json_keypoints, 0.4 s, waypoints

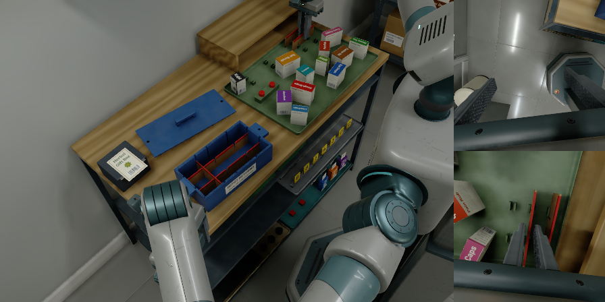R 554 -663 46, 0 1 -100, 96 -27 -1, 16. L 391 448 272, 0 0 -100, 9 -100 0, 128. Base. Camera 116 669 1087, 34 -51 -79, -88 -47 -8
{"right": {"points": [554.2, -663.7, 166.0, 536.4, -658.3, 46.1, 570.9, -667.8, 45.9]}, "left": {"points": [391.2, 447.5, 392.0, 397.4, 374.0, 271.9, 384.8, 521.5, 272.1]}, "base": [0.0, 0.0, 0.000]}

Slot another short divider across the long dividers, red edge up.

{"right": {"points": [554.1, -663.6, 166.1, 544.0, -660.3, 46.1, 563.3, -665.6, 46.0]}, "left": {"points": [391.2, 447.5, 392.0, 397.4, 373.9, 271.9, 384.8, 521.4, 272.1]}, "base": [0.0, 0.1, 0.001]}
